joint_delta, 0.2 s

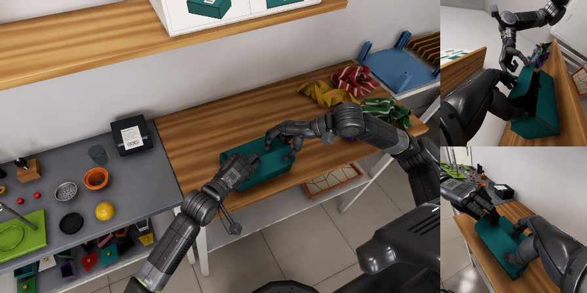R joints 80 45 -51 114 76 -70 41, 495 -77 137, -4 38 -92, 88 46 15, 48, tips 15 15 125, 24 78 126, 6 78 125, -10 40 66, -21 39 60. L joints 67 50 -56 119 83 -28 -25, 494 32 120, 48 -52 -70, -8 77 -63, 58, tips 15 -10 125, 24 -84 126, 6 -82 126, -10 -41 65, -21 -39 59. Torso joints 202. Base. Camera 135 305 833, 53 -27 -81, -44 -90 1

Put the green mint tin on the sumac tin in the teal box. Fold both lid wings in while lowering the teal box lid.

R500500500499502500497499t500500500i500500500m501500501r500500500l500500499 L511500512467589479429502t500495500i500499500m500504500r500500500l500500501 B500500500
